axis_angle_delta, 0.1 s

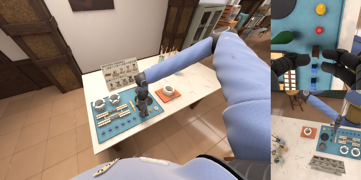R 528 -74 72, 1 0 -100, -91 -41 0, 21, tips 0 -22 158, 15 21 160, -15 21 160. Base. Head -3 47. Camera 136 -8 783, 68 -3 -74, -5 -100 0

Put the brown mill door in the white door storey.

position: 0.0 -0.1 -1.5; rotation: 0.06 1.00 -0.02 0.6; gripper: 2.1; thumb: 0.0 0.0 0.0; index: 0.0 0.0 0.0; middle: 0.0 0.0 0.0
head: 0.2 0.0
